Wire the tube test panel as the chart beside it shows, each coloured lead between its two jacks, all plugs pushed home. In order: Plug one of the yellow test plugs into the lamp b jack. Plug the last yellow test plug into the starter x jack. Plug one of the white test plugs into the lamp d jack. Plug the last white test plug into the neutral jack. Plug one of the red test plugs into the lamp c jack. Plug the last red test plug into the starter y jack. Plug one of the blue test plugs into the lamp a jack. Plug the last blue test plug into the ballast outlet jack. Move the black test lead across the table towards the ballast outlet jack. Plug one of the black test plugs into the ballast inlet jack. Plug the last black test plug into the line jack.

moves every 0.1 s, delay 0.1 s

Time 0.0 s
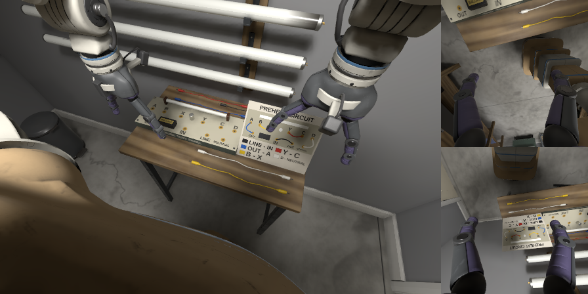C556 R542575304500600500414500551126t500426646i500574647e572495258 L451587327500600500586500449126t500575646i500426647e399510323 E531556

R500499498 L500498498
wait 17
R501499498501500501500t500501500i500499500 L501498498t500499500i500501500
R502499496502498507500t500512500i500488500 L501492498t500488500i500512500
R504499492504496514500 L501484498
R508500488507493523500t500510499i500489499 L501478498t500489500i500511500
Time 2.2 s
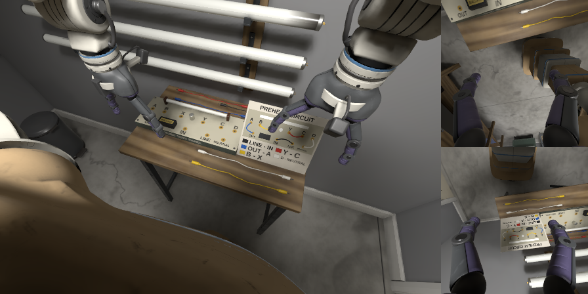C556 R542575304494600501413494549117t500433647i500567647e576495257 L451586327500600500586500449118t500567647i500433647e399510322 E531556

R511501485512490530500t500507499i500490499 L501476498t500493500i500511500
R518503482517489533500t500506500i500489500 L501484498t500494500i500511500
R525507481522490534500t500506500i500488500e589556440 Lt500495500i500511500
R535512480525495530500t500506500i500488498 Lt500494500i500511500
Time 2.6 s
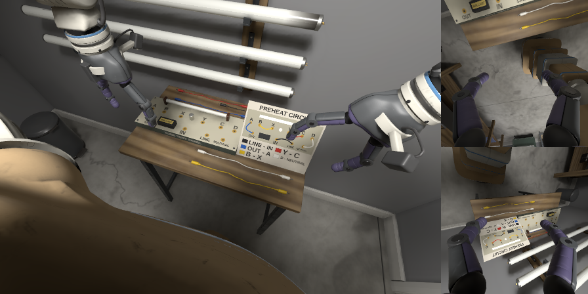C556 R546576298455588516418452532094t500443646i500553647e608507246 L450578327500600500586500449094t500557646i500447647e398505319 E531556

R544517478526501525500t500507500i500488494 L500499499t500493500i500511496
R553522475524507515500t500508500i500487488 Lt500492499i500511491
R558525474521511506500t500508500i500487486 Lt500492500i500513485
R559527472517513497500t500508497i500489490 Lt500492497i500511488
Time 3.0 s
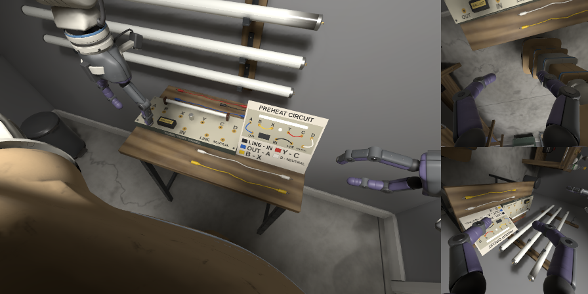C556 R564583291434561544437423512068t500452646i500536638e632530213 L450579327500600500586500449071t500549646i500461641e397504319 E531556

R558527471512513489500t500508493i500490495 Lt500492494i500511492
R555525469508511482500t500508490i500490499 Lt500492490i500510497
R554525467506509476500t500512487i500494499 Lt500489487i500510499
R551524465504506471500t500510491i500495500 Lt500490490i500505500
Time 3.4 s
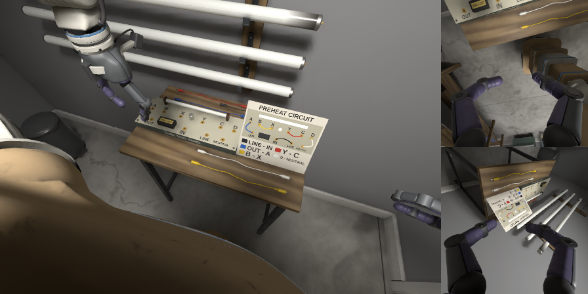C556 R589595280454561564426434510045t500463638i500524631e633538184 L450579328500600500586500449046t500538638i500475631e398504320 E531556

R549523464502503466500t500508495 Lt500492494i500505500
R545522465499500463500t500506498i500498500 Lt500494498
R540521468497498464500t500505499 Lt500495500i500503500
R531516475496498470500t500506500 Lt500495500
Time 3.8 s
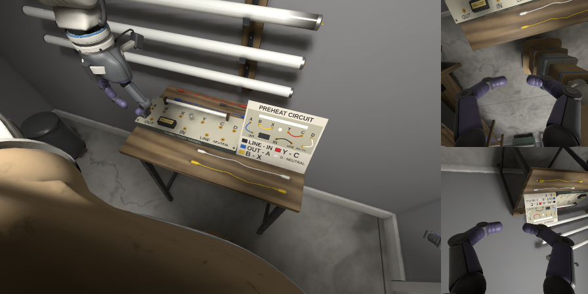C556 R609605266488573567404474511031t500473630i500521631e627538167 L450579328500600500586500449030t500527630i500480631e398504320 E531556

R520510483497498479500t500504500i500497499 Lt500496499i500502499
R509504491498499488500t500506498i500492496 Lt500492497i500510495
Rt500500499i500497499 Lt500496500i500500499
Rt500500501i500503501 Lt500496499i500506498
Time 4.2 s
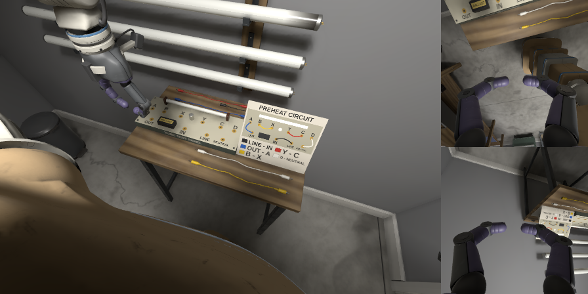C556 R617609259506576564400500510020t500480629i500516629e625538162 L451579328500600500586500449017t500520629i500486628e398504320 E531556

Rt500499501i500505502 Lt500500502i500495503
Lt500500501i500496502
hold
R498498500 L498498499
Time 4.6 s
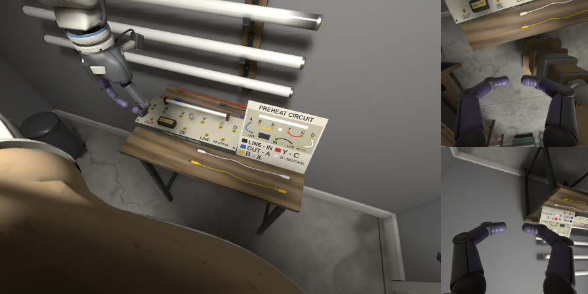C556 R617609259506577564400500510024t500479630i500520630e625538163 L450579328500600500586500449019t500519630i500483630e398504320 E531556

hold
hold
R499498499
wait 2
B500496505
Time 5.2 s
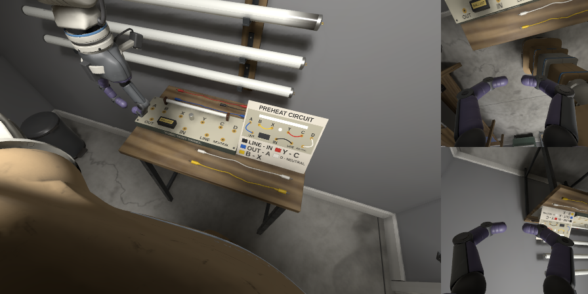C556 R617609259506577564400500510025t500479630i500520630e625538163 L450578328500600500586500449020t500519630i500482630e398504320 E531556

B501484519
B503470538
L504497496 B504459552
B504455555
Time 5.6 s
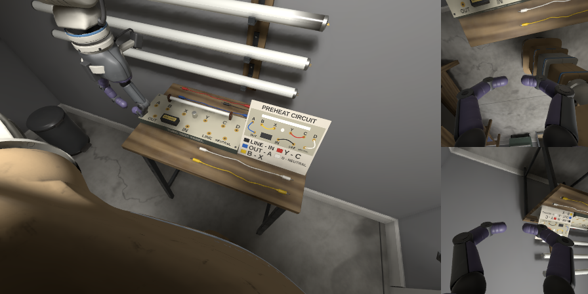C556 R618608259507577564400501510025t500479630i500520630e627538162 L451579327501600500586499449020t500519630i500482630e400504319 E531556

B503459549
B502473534
B501488516
L493501503
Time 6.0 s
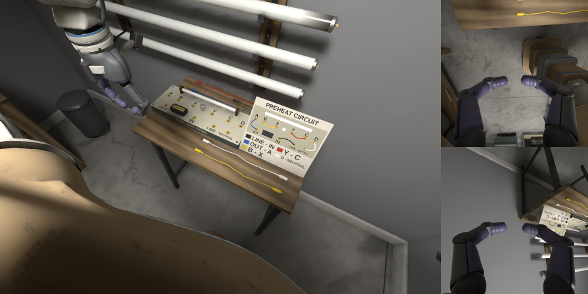C556 R616609260506576564400499510025t500479630i500520630e623538164 L450578328499600500586501449020t500519630i500482630e396504321 E531556

hold
hold
hold
hold
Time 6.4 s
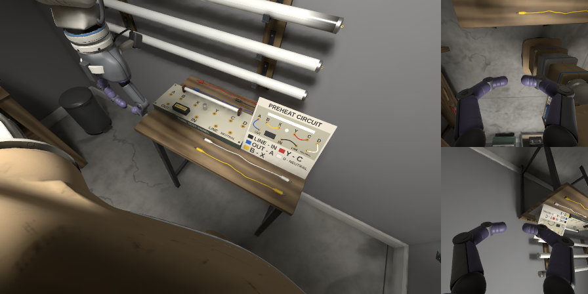C556 R617608259507577564400500510025t500479630i500520630e626538162 L450578328500600500586500449020t500519630i500482630e398504319 E531556

hold
hold
hold
L500499499
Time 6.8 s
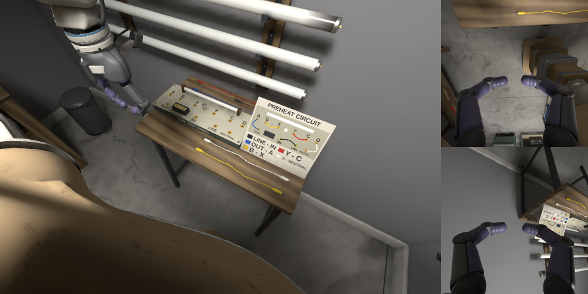C556 R617609259506577564400500510025t500479630i500520630e625538163 L450578328500600500586500449020t500519630i500482630e398504320 E531556

L503500501500499499500
L507501503500498498500
L511503506500497497500
L516504508501496496500
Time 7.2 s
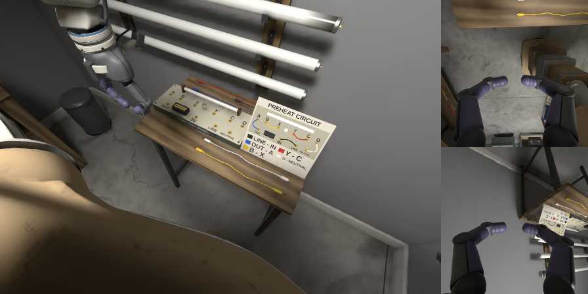C556 R617609260506577564400500510025t500479630i500520630e625538163 L452579328501600500587499450020t500519630i500482630e399504320 E531556

L522506510501494494500e510506511
L527508512501492493500e511508513
L532510515500490491500e513511515
L536512517500489490500e514511515
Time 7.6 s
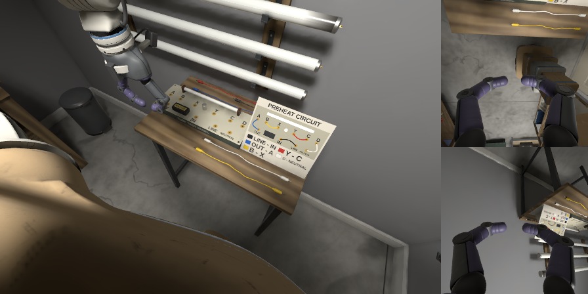C556 R617609259506577564400500510025t500479630i500520630e625538163 L461581333508600501590493457020t500519630i500482630e403505324 E531556

L541515519500486488500e516515517
L544518521499484487500e517519518
L546521522498482486500e518523518
L547524523498479486500e519527518
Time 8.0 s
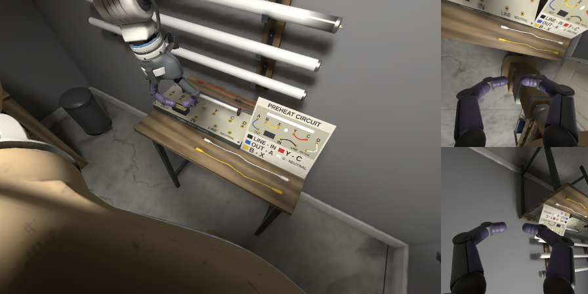C556 R617609259506576564400500510025t500479630i500520630e625538163 L478588341522598502595479475020t500519630i500482630e410511331 E531556

L548528524497476485500e519532517
L546531524496473484500e517538515
L544536526495470483500e517543513
L539539527494468484500e516545510
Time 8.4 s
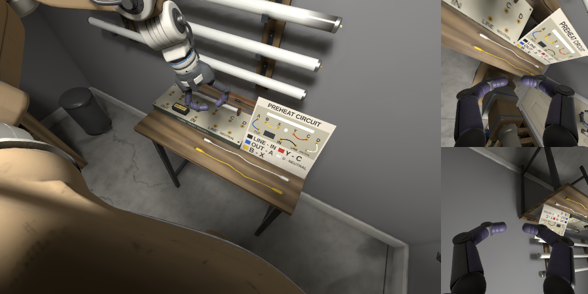C556 R617609259506577564400500510025t500479630i500520630e625538162 L498600350539592506592461507020t500519630i500482630e418523338 E531556

L537545529495464484500e517548507
L536548532498459482500e520553503
L534547534503455481500e523556499
L526543532506452481500e525556494
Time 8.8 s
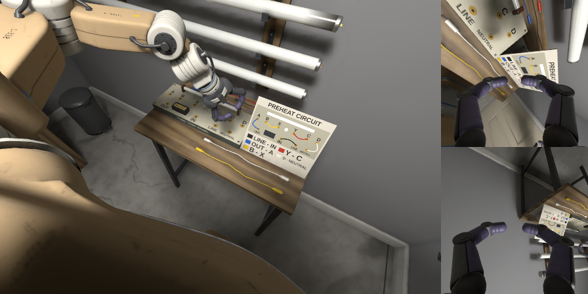C556 R617608259506577564400500510025t500479630i500520630e625538162 L514617363551583522567446551021t500519630i500481630e426541341 E531556

L514540524506450481500e526557488
L501535517505447480500e524556483
L489525512504443477500e521552479
L478514509502438471500e519546477
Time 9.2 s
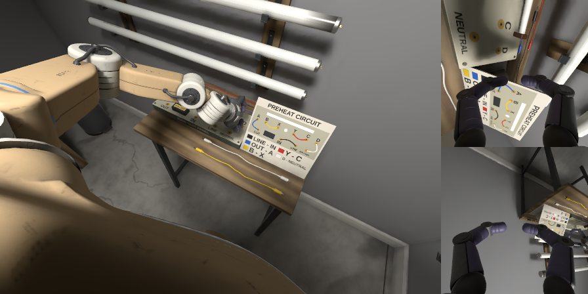C556 R617609259506577564400500510025t500479630i500520630e624538162 L521634375541569559506433574021t500519630i500481630e436564337 E531556

L468505506501436467500e516537478
L461502500500438467500e514529480
L458504493500441469500e513523482
L456509485499444471500e512520483
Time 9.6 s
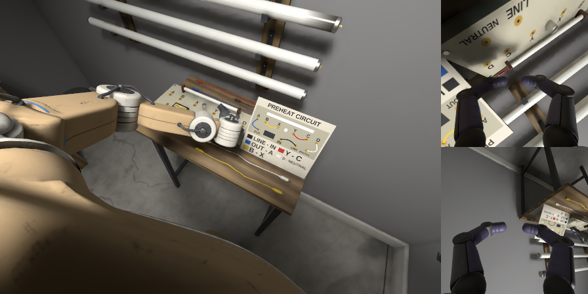C556 R617609259506576564400500510025t500479630i500520630e624538162 L509638378505560580425449542021t500519630i500481630e442580329 E531556

L457513478498447474500
L460515473498451478500
L466514472498456482500
L472513473498461485500
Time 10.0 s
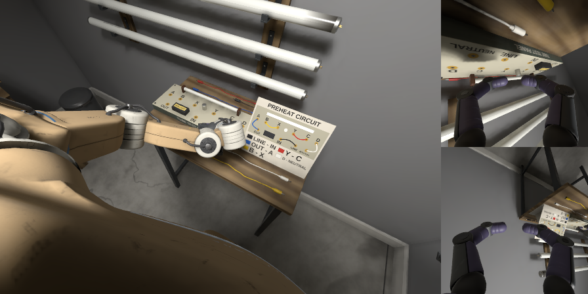C556 R617609259506576564400500510025t500479630i500520630e625538163 L491643370471567568404483477021t500519630i500481630e444587322 E531556

L478512474497467487500e506509490
L484510476498473489500e506506493
L489507481498481493500
L493505487498487496500
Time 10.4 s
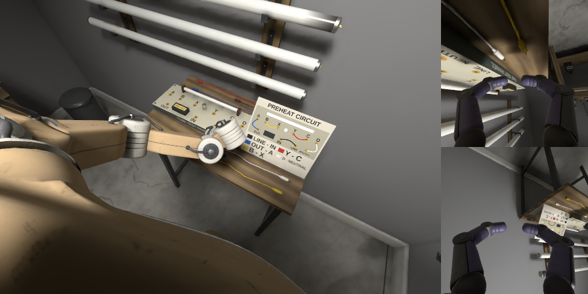C556 R617609259506577564400500510025t500479630i500520630e625538163 L482649359457576548424498435021t500519630i500481630e445591318 E531556

L495502493499493498500
L497500498500497499500
hold
L499499500
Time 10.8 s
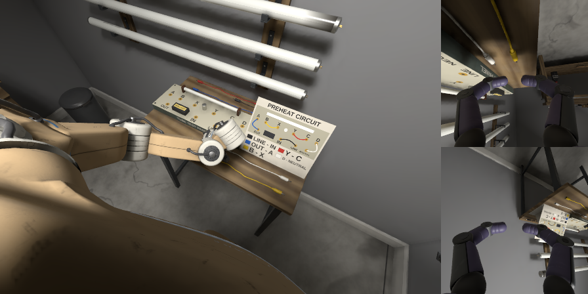C556 R617609259506576564400500510025t500479630i500520630e625538163 L480651355455579542432500426021t500519630i500481630e446592317 E531556

hold
L499501500
L498509501499500498500
L498517501497500497500
L497523501497500496500
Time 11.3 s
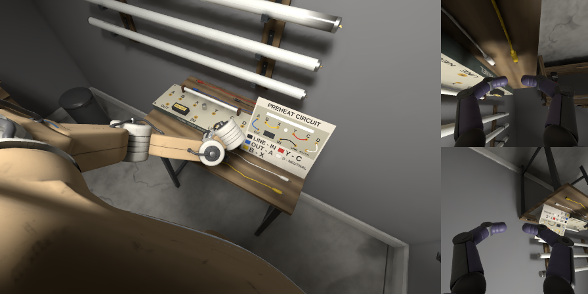C556 R617609259506576564400500510025t500479630i500520630e625538163 L480652356455579541433500426021t500519630i500481630e446593316 E531556

L497525501497500496500
L497522501
L498516500500500499500
L498511500
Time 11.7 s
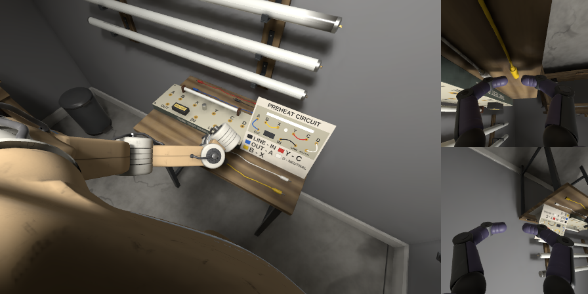C556 R617609259506577564400500510025t500479630i500520630e625538163 L479662356458583537433499426021t500519630i500481630e448598309 E531556

L499507500
L499503500
hold
hold
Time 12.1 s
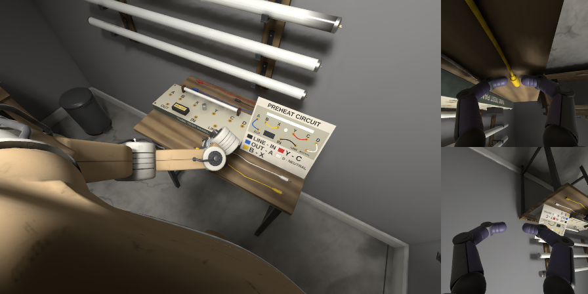C556 R617609259506576564400500510025t500479630i500520630e625538163 L479666357458583538433500426020t500519630i500482630e449599307 E531556

Lt500495500i500505500
hold
hold
L498500499t500497501i500504501
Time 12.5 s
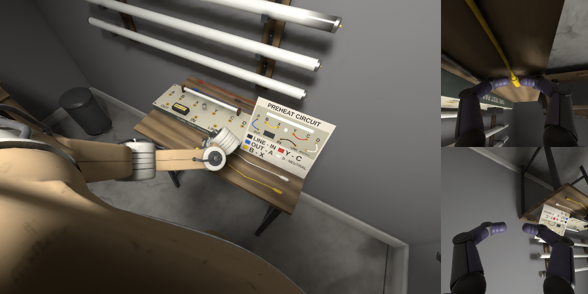C556 R617609260506577564400500510025t500479630i500520630e625538163 L479666357459583538433500426012t500514629i500485630e449599307 E531556

Li500504501
Lt500498501i500502501
Lt500501499i500502498
Lt500499498i500505497
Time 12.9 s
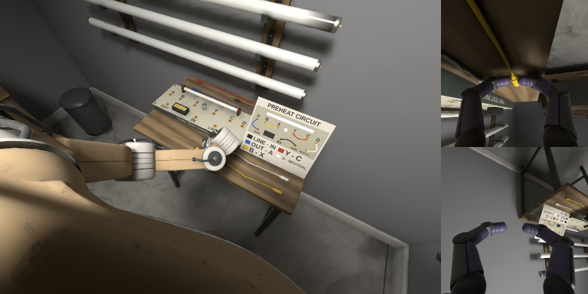C556 R617609260506576564400500510025t500479630i500520630e625538163 L479666357459583538433500426009t500513630i500487631e449599307 E531556

Lt500497497i500508495
hold
Lt500495498i500507497
hold
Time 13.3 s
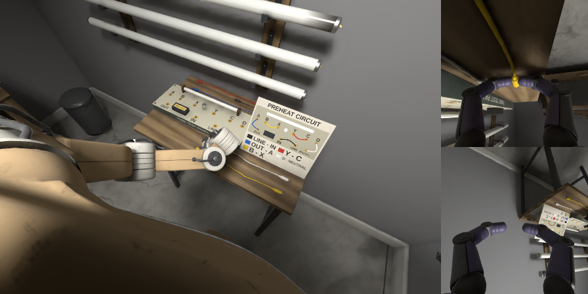C556 R617609259506576564400500510025t500479630i500520630e625538163 L479666357459583538433500426007t500513628i500489629e449599306 E531556

hold
L498491500t500494497i500510496
L496482502501499499500t500489494i500517490
L487475508505496496500t500485491i500521486
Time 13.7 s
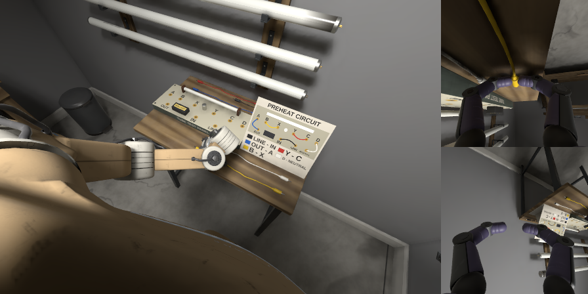C556 R617609259506576564400500510025t500479630i500520630e625538163 L479664357459583538433500426007t500513629i500489629e448599307 E531556

L475471515509493493500t500486491i500519487
L464467521512489490500t500485490i500522485
L459463524513487487500
L456462526514486485500
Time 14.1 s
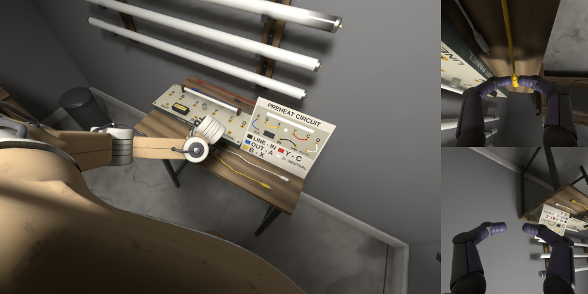C556 R617609259506576564400500510025t500479630i500520630e625538163 L469652363463582544443518420006t500512629i500489630e436594314 E531556

L456464528515485484500
L458469528514484483500
L461472527513485483500
L467478524511487485500
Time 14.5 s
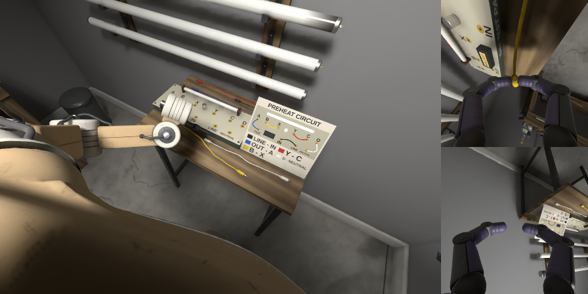C556 R617609259506576564400500510025t500479630i500520630e625538162 L453638374473580553467544416006t500512630i500489630e418589316 E531556

L474483521510489486500
L479487518508490487500e517528466
L480489517507490488500e529530466
L480491518507490487500e543526469
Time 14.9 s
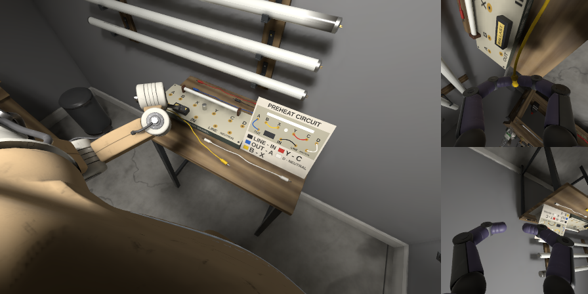C556 R617609259506577564400500510025t500479630i500520630e625538163 L443631383481579559491558419006t500512630i500489630e418597304 E531556

L481493518507489485500e554521475
L483493520508487482500
L487495522508486479500
L493499526507485475500
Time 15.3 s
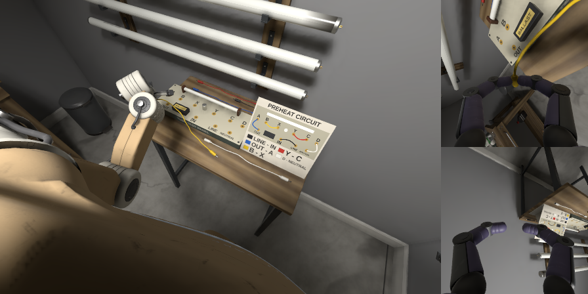C556 R617609259506577564400500510025t500479630i500520630e625538163 L436628392489576564518565426006t500512630i500489630e438605295 E531556

L500503529507484471500
L510507533506483468500
L520513534505483467500
L528518534504484466500
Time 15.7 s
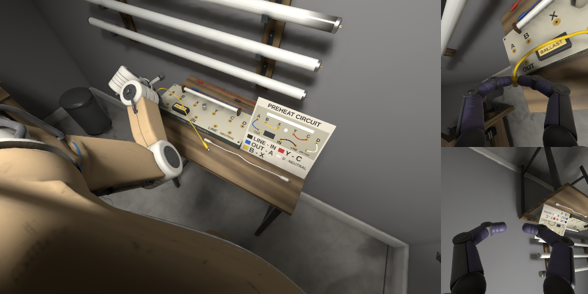C556 R617609259506576564400500510025t500479630i500520630e625538163 L436630404504572569559554440006t500512630i500490630e463597303 E531556

L534523534503485465500
L537528534502486465500
L537530531502488467500
L532525523502491473500
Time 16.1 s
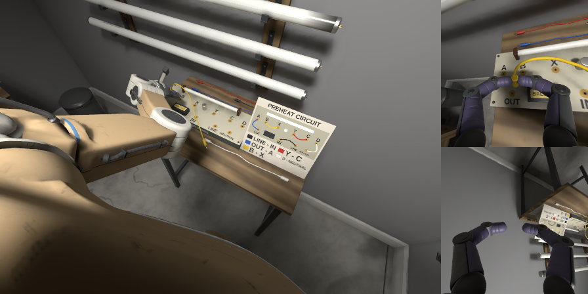C556 R617609259506576564400500510025t500479630i500520630e625538162 L449640418521564574588520457006t500512630i500490630e469585317 E531556

L524515515502494481500
L514507507501497490500
hold
L502499500500500499500t500486490i500519487
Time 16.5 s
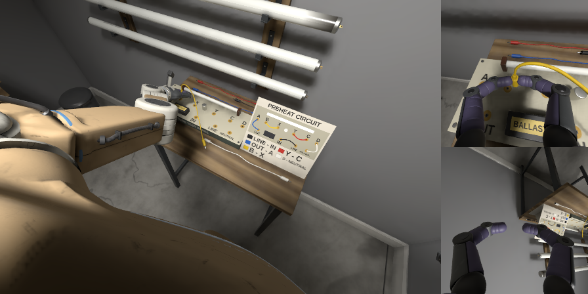C556 R617609259506576564400500510025t500479630i500520630e625538162 L457646424529557577594500465006t500512630i500490630e463582323 E531556

Lt500490493i500514492
Lt500493495i500509495
hold
L499499499
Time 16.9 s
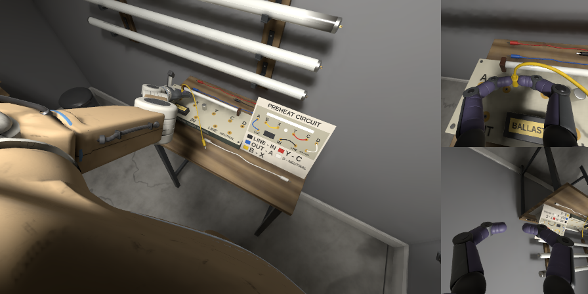C556 R617609259506577564400500510025t500479630i500520630e625538162 L457646424529557577594500465006t500512630i500489630e463582323 E531556

L495500500i500509495
L491502501500501501500
L490502502
L491503502
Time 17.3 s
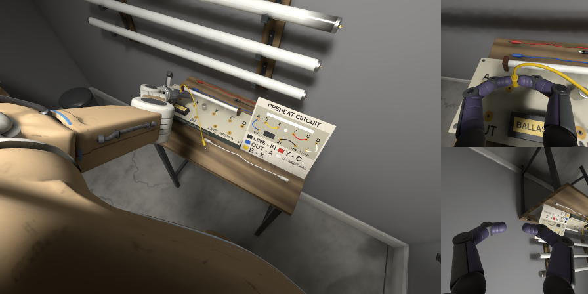C556 R617609259506576564400500510025t500479630i500520630e625538162 L455647425529557577593501464006t500512629i500489630e461582323 E531556

L492504502500500501500
L495506501
L497507500
L499506499
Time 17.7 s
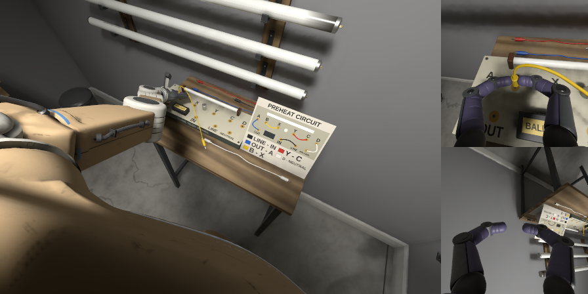C556 R617609259506576564400500510025t500479630i500520630e625538162 L453650426529557577593502464007t500512629i500489630e456582325 E531556

L499503498
Lt500492495i500512494
Lt500491494i500515492
L500501499t500489493i500517490
